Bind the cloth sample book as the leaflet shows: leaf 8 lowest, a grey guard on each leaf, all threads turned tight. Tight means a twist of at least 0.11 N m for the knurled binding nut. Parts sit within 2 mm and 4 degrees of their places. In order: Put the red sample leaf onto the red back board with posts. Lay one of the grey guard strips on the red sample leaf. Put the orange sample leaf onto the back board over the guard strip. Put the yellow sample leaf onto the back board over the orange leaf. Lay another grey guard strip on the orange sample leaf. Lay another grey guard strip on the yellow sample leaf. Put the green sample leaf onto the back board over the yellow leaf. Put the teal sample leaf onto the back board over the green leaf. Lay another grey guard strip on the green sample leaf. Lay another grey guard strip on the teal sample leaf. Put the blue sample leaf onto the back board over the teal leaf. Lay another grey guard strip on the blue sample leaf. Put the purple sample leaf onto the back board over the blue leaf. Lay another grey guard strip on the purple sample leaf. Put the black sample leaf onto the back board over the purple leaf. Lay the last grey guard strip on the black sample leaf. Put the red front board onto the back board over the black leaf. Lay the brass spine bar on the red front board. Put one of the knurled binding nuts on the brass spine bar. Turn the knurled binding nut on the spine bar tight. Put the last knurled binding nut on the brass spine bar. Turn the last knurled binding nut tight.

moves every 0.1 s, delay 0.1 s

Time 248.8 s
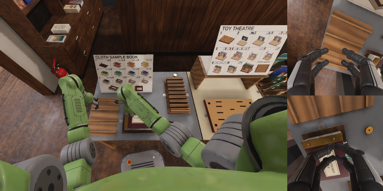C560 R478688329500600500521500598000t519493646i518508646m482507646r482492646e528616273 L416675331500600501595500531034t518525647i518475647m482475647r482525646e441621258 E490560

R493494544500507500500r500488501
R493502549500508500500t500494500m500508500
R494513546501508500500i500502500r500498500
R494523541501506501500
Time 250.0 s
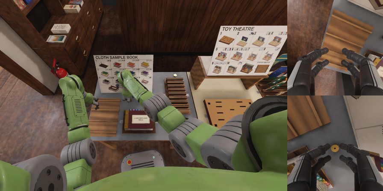C560 R473701361500600500536500593022t519481646i518519647m482519646r482481646e514612301 L416675330500600501595500531034t518525647i518475647m482475647r482525646e442621257 E490560

R501504499
R501509498
R501513498
R500513499
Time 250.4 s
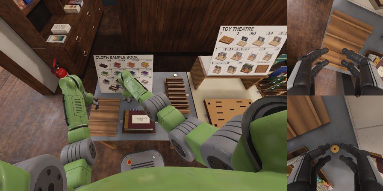C560 R473704361500600500536500593022t519481646i518519647m482519646r482481646e513613301 L416675330500600501595500531034t518525647i518475647m482475647r482525646e442621257 E490560

R501511499
R501507499
R501504499
hold
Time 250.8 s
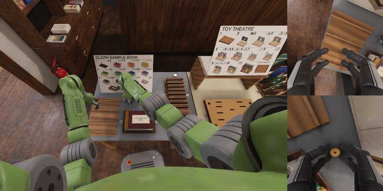C560 R473708361500600500536500593022t519481646i518519646m482519646r482481646e513613303 L416675330500600501595500531034t518525647i518475647m482475647r482525646e442621257 E490560

hold
hold
Rt500502500i500498500m500498500r500502500
Rt500504500i500496500m500496500r500504500
Ri500496500
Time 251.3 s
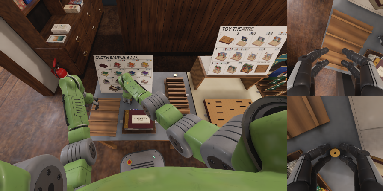C560 R473708361500600500536500593020t519482646i518518646m482519646r482482646e512613303 L416675330500600501595500531034t518525647i518475647m482475647r482525646e442621257 E490560

Rt500504500i500496500m500496500r500504500
Rt500504500i500496500m500496500r500504500
Rt500504500i500496500m500496500r500504500
Rt500504500i500496500m500496500r500504500
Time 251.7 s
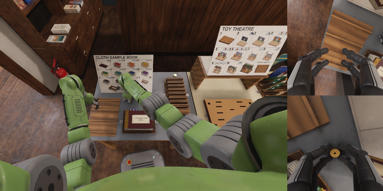C560 R473708361500600500536500593011t519487646i518514646m482514646r482486646e512613303 L416675330500600501595500531034t518525647i518475647m482475647r482525646e442621257 E490560

Rt500504500i500496500m500496500r500504500
Rt500504500i500496500m500496500r500504500
Rt500504500i500496500m500496500r500504500
Rt500504500i500496500m500496500r500504500
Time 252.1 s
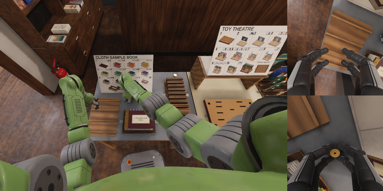C560 R473708361500600500536500593002t519492646i518510646m482510646r482490646e512613303 L416675330500600501595500531034t518525647i518475647m482475647r482525646e442621257 E490560

Ri500496500m500496500r500504500
Rt500501500i500498500m500498500r500502500
Rt500505498i500492497m500493497r500507497
Rt500510495i500485493m500486493r500514493
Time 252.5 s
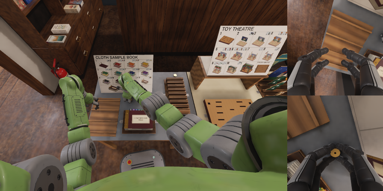C560 R473708361500600500536500593000t519494647i518508647m482507647r482492647e512613303 L416675330500600501595500531034t518525647i518475647m482475647r482525646e442621257 E490560

Rt500513493i500481490m500482490r500519490
Rm500483491r500517491
hold
Rm500484492
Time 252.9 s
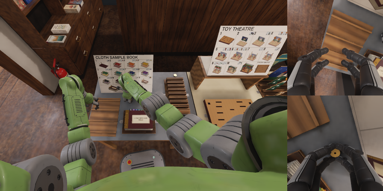C560 R473708361500600500536500593000t519496646i518506646m482505645r482494646e513613303 L416675330500600501595500531034t518525647i518475647m482475647r482525646e442621257 E490560

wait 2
Rt499515493i500478489m500479489r500521489
Rt499515492i500477487m500478488r500522488
hold
Rt500515492
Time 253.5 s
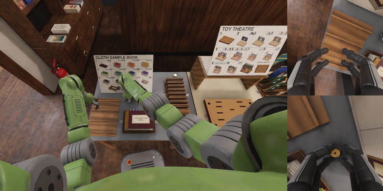C560 R473708361500600500536500593000t519496646i518506646m482503645r482497645e513613303 L416675330500600501595500531034t518525647i518475647m482475647r482525646e442621257 E490560

hold
hold
R501498499
R501495499
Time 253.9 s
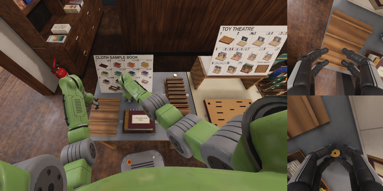C560 R473708361500600500536500593000t519498645i518504645m482503645r482497645e513613303 L416675330500600501595500531034t518525647i518475647m482475647r482525646e442621257 E490560

R500492500
R500489500
R501489499t499515492i500480489r500521488
R501490498
